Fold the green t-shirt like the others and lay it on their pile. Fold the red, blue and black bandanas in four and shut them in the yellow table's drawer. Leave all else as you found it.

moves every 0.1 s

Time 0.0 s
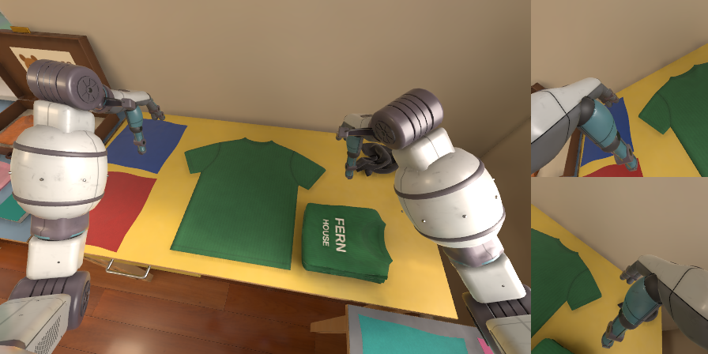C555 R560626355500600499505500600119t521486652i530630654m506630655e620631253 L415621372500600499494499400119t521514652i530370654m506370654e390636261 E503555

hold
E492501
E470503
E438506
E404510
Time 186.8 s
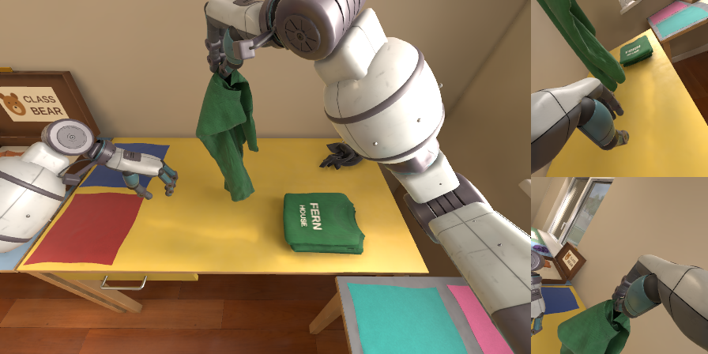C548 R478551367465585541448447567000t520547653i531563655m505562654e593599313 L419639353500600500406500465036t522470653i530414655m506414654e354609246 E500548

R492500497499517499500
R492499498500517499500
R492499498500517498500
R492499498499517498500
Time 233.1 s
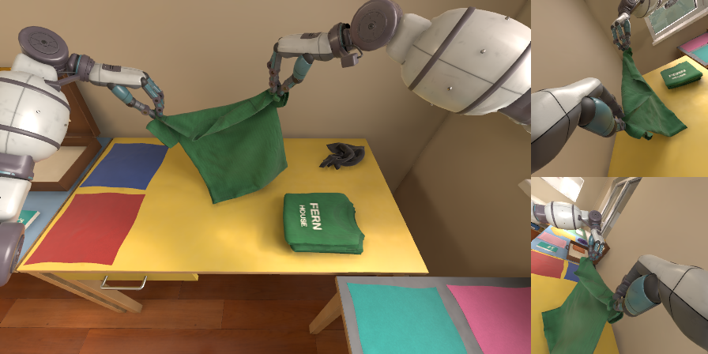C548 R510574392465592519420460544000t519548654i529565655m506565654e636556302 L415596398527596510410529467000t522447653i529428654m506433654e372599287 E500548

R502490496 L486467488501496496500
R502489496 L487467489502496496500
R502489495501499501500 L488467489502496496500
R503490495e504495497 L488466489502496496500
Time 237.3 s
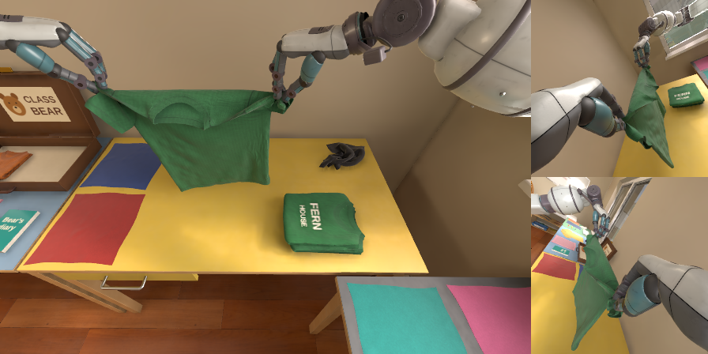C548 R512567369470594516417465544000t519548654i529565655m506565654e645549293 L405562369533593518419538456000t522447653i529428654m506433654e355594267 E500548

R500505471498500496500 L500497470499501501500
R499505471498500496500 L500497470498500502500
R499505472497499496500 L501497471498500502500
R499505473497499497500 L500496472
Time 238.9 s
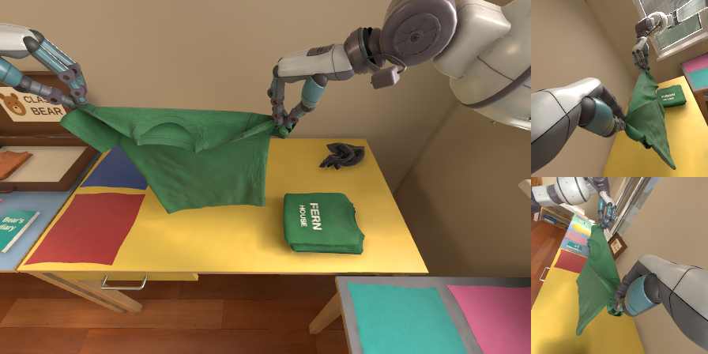C548 R512571351477597512414474545000t519548654i529565655m506565654e649547289 L405560351530594516417534456000t522447653i529428654m506433654e348594254 E500548

hold
hold
hold
hold
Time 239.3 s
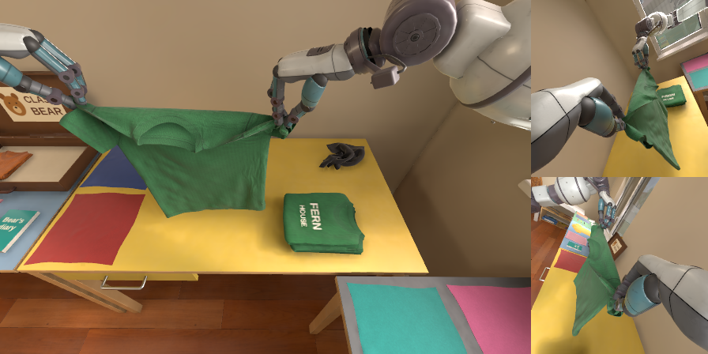C548 R512571351477597512414474545000t519548654i529565655m506565654e649547289 L405560351530594516417534456000t522447653i529428654m506433654e348594254 E500548

hold
hold
hold
hold
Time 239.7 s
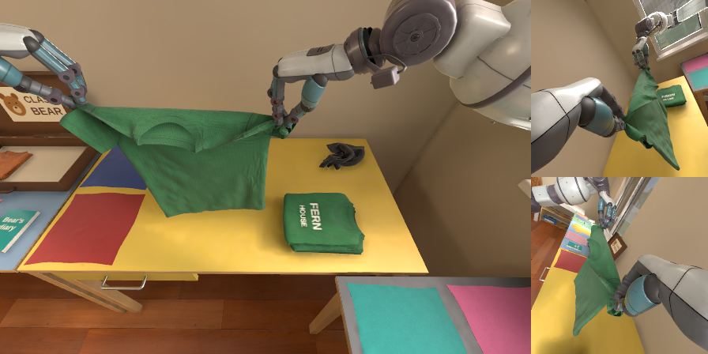C548 R512571351477597512414474545000t519548654i529565655m506565654e649547289 L405560351530594516417534456000t522447653i529428654m506433654e348594254 E500548

hold
hold
hold
hold
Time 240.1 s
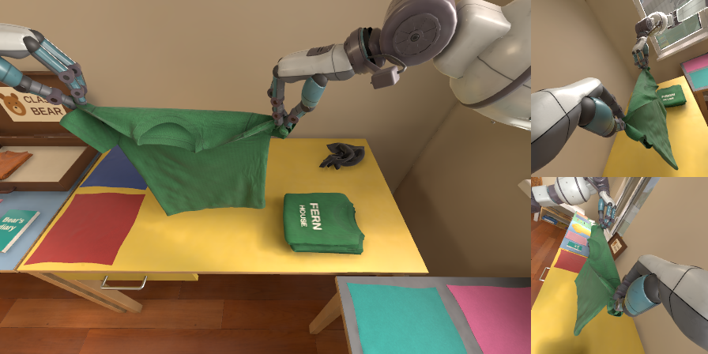C548 R512571351477597512414474545000t519548654i529565655m506565654e649547289 L405560351530594516417534456000t522447653i529428654m506433654e348594254 E500548

hold
hold
hold
hold
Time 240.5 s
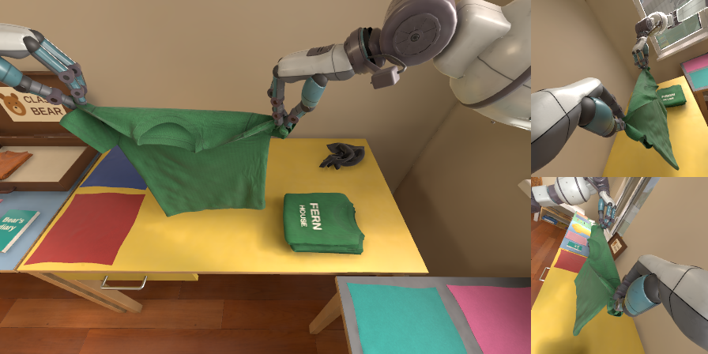C548 R512571351477597512414474545000t519548654i529565655m506565654e649547289 L405560351530594516417534456000t522447653i529428654m506433654e348594254 E500548

hold
hold
R500500485e505495494 L500500485499500501500
R501501470e510494487 L501500470499500502500
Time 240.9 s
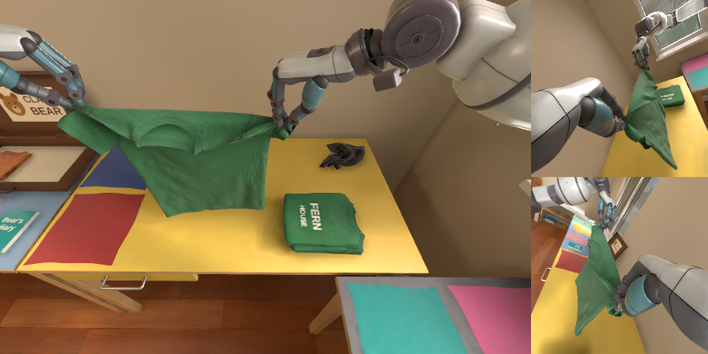C548 R512571347477597512414474545000t519548654i529565655m506565654e650547287 L405561347530594515417533455000t522447653i529428654m506433654e348594252 E500548

R501501460 L501501459
R501502459 L501501458499500502500
R501505461 L501505461498500502500
R501508464 L501508465498500503500
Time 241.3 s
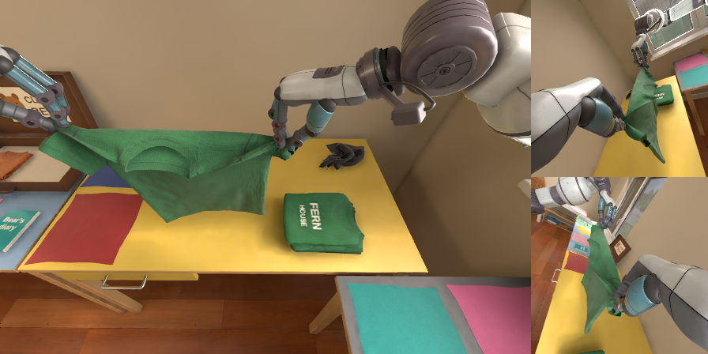C548 R512572332477596513415474545000t519548654i529565655m506565654e654546282 L405562332527595515416531455000t522447653i529428654m506433654e346597242 E500548

R500513468 L501513469497500504500
R500518472e507504489 L501518473497501504500
R500527484e505507492 L501526485
R501533498 L500534498
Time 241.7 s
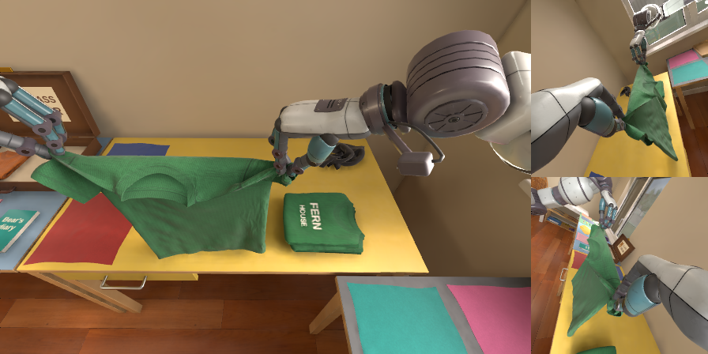C548 R512581322477596512414474545000t519548654i529565655m506565654e657548277 L406570323523596513415527455000t522447653i529428654m506433654e347603234 E500548

R500535508 L500537509499500501500
R500535513499500499500 L500537515
R500532515499499498500 L500533518499501502500
R500529517 L499531520499501502500
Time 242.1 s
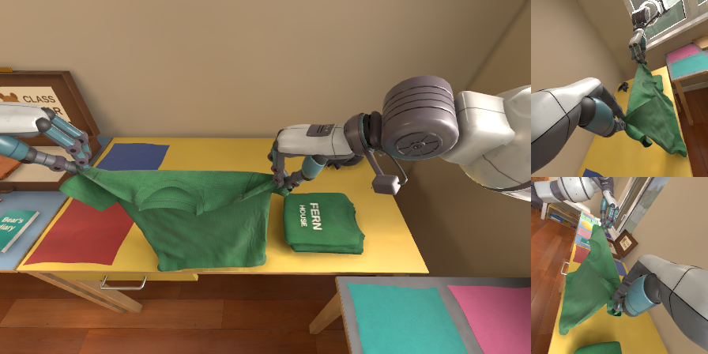C548 R512594327478597511414476544000t519548654i529565655m506565654e656555277 L406584328522597511414525455000t522447653i529428654m506433654e351609230 E500548

R500526521500499499500 L499529523499501502500
R500526523499499498500e493507509 L500528526e507506511
R500524525e492505511 L500525528500501502500e507505514
R500522527 L500524529
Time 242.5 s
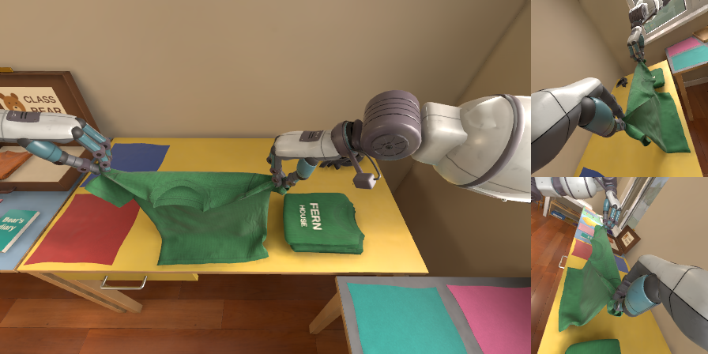C548 R512605336480597510413478543000t519548654i529565655m506565654e653558281 L406596338520598510413522456000t522447653i529428654m506433654e353611234 E500548

R500521527500500499500 L499523529500501502500
R500519527500499498500 L500522530
R500519527 L500521531500500501500
R500520528499499498500 L500523532500500501500
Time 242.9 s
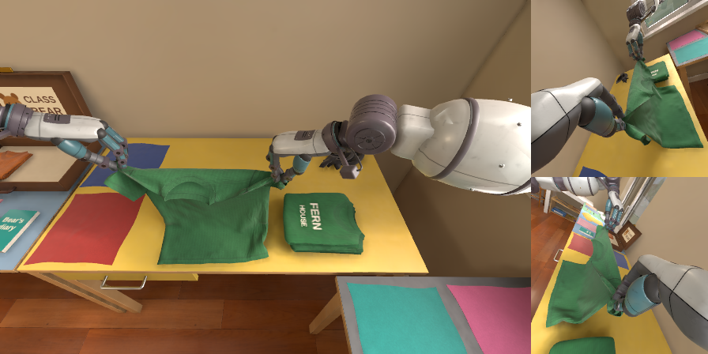C548 R512613347481598509412479542000t519548654i529565655m506565654e649562286 L406605351519598508412520456000t522447653i529428654m506433654e355612242 E500548

R500521528 L499522531500501502500
R500519528e488505513 L499522531500501502500
R501520527500500499500e489505512 L500522530
R500519527500499498500e488505513 L500523530500500501500
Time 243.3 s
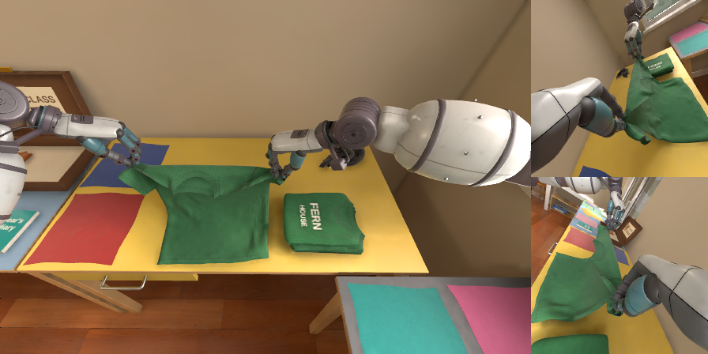C548 R512621359483598507411482542000t519548654i529565655m506565654e645564291 L406614363517598507411518458000t522447653i529428654m506433654e359613251 E500548

R500522526e487508512 L500524529500501502500
R500522525500499498500e487508512 L499525528500501503500
R501523524499500498500e486508512 L500526527
R500523524499499497500 L500526527500500502500
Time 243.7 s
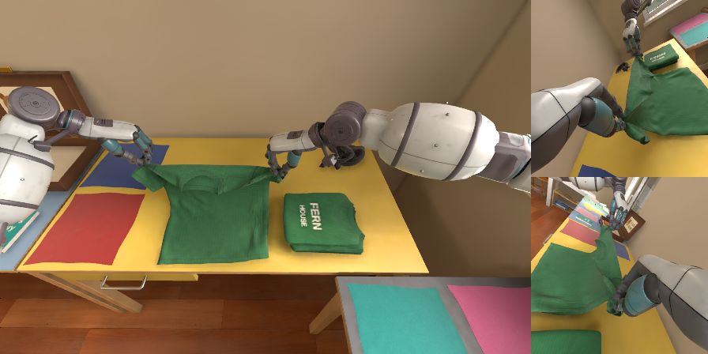C548 R512630369486599506410485541000t519548654i529565655m506565654e639567296 L406625374515599506410516459000t522447653i529428654m506433654e364614259 E500548

R500522524 L500524528499501503500
R499523523500499498500 L500526527499501503500
R500523524499500498500 L500526527500501503500
R500523525499499497500 L500526527500501503500
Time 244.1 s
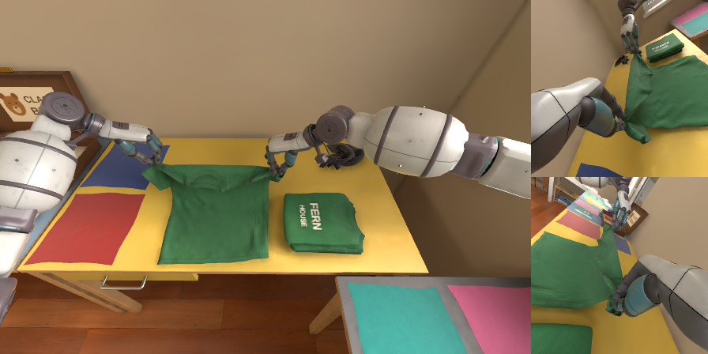C548 R512640378488599504409488539000t519548654i529565655m506565654e633572301 L406636385511599504409512460000t522447653i529428654m506433654e370615268 E500548

R500523524500499497500 L500525527500501503500
R500523524500499497500e483507512 L500526528
R500523524e482506512 L500526527500500503500
R500522524500500497500e481507512 L500526527499501503500
